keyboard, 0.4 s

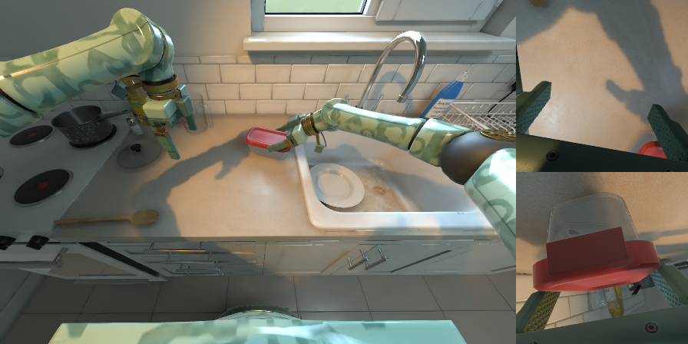R 63 394 499, -74 61 27, -34 0 -94, 97. L -197 289 366, 1 100 0, 12 0 99, 110. Camera 1389, 0 76 65, 100 0 0

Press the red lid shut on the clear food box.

R> a3 f16 w54 e6 x3
